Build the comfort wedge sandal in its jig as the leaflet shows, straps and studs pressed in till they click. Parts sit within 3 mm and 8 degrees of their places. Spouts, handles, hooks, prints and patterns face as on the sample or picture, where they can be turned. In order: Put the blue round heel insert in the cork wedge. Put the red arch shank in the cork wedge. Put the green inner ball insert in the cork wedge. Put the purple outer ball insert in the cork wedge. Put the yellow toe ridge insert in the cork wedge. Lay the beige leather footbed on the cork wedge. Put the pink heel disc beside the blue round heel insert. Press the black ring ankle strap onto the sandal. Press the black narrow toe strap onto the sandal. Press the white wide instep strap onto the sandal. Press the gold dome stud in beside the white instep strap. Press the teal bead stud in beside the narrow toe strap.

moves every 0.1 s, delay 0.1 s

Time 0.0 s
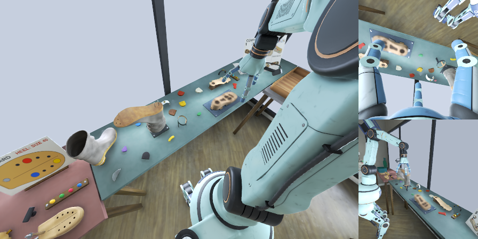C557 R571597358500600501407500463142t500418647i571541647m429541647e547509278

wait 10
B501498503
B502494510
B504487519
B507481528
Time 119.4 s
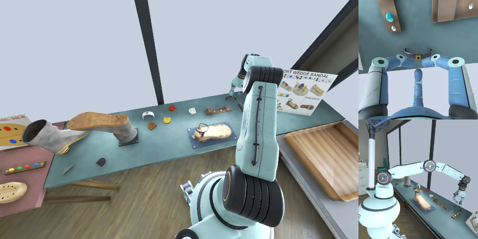C557 R603664416500600500409500542019t500482633i515508632m485509633e574574339

R500513499500503500500
R500515499
R500512499500501500500
R500508499
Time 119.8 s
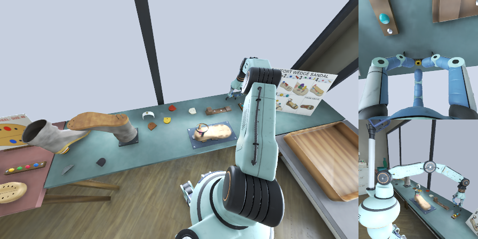C557 R603669415500600500410500545019t500482633i515508632m485509633e574576339

hold
R500501500
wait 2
Rt500505500i496498500m504497500
hold
Rm504497500
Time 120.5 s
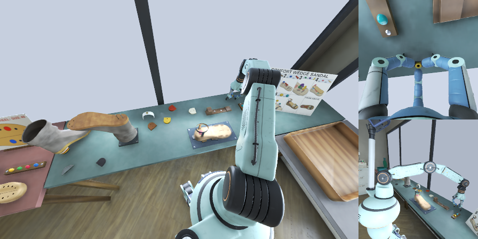C557 R603671415500600500411500545017t500484632i515508632m486508633e575577339

Rt500504501i496498501m505497500
Rt500499501i496498501m501500500
Rt500500499i498499499m503499498
Rt500502497i496498496m505497495
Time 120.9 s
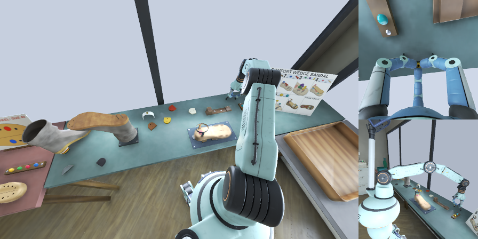C557 R603670415500600500411500545009t500488633i511506633m489506634e575576339

Rm505497496
hold
hold
R500494499500501500500t500503498i495498497m506496496
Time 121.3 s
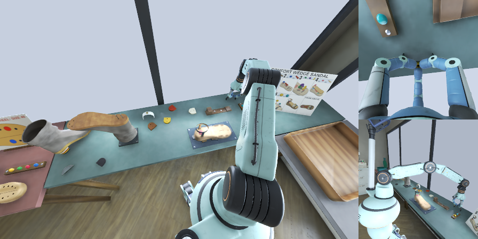C557 R603671415500600500411500545008t500487631i511506632m490506632e575577339

R499487497500502500500t500504498i494497496
R494481487500508500500m507495495
R488480474500514500500t500505497i493496495m508495494
R483484463500520500500m509495493
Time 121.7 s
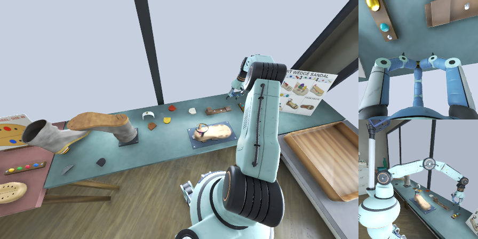C557 R600664409500600501417499555008t500488632i511506632m490506633e572564336

R480489455500524500500t500506496i492496494m509494492
R479492452499526500500
R478494451499527500500t500507496i490495493m511493491
R478495451499527500500
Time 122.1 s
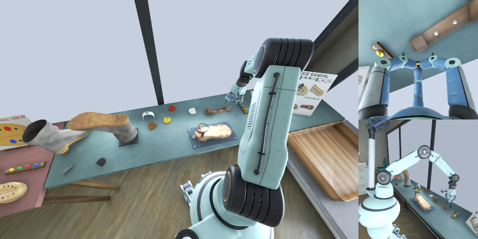C557 R593660392500600501439499579008t500488631i511506632m490506633e567548328

R478496452499527500500t500508495i489494492m512492490
R478496451499527501500
R478496451499526501500
R479497451499527500500
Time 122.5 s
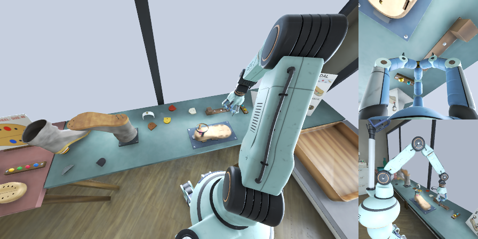C557 R583658371500600501476499597008t500488632i511506632m490506633e561533317

R479498453499526500500
R480499457499524500500
R483501462500521501500
R487504469500517501500
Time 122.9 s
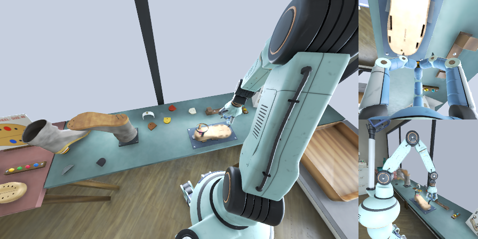C557 R574658351501600501513499599008t500488632i511506632m490506633e556523307

R490505476499513500500
R493506486499509500500
R496506493
R499504497500501500500
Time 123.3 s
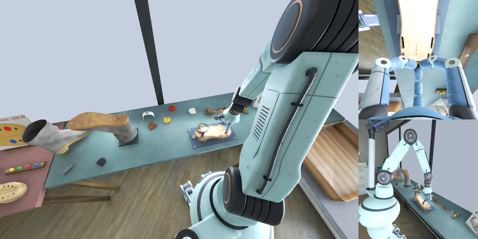C557 R570660342501600501531499595008t500488632i511506632m490506633e554521304

R500501499
hold
hold
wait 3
R502502500500500499500
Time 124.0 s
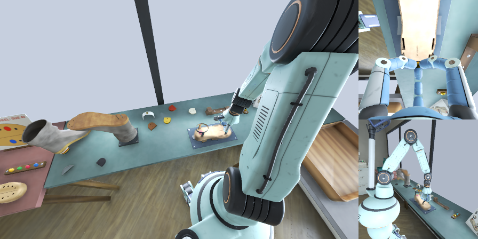C557 R570661342501600501531499595008t500488632i511506632m490506633e554521304

R505504500500500498500
R506505499501500497500
R506505499501500497500
R504505499
